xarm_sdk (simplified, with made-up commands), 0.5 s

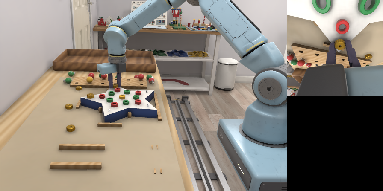R 561 -248 822, 0 0 -100, 85 52 0, 23. Base. Camera 497 737 1181, -4 -92 -38, -100 3 3
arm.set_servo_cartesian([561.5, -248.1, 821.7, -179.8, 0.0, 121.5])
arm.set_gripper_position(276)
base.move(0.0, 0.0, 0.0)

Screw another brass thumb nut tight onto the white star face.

arm.set_servo_cartesian([560.2, -242.0, 821.7, -179.8, 0.0, 90.1])
arm.set_gripper_position(0)
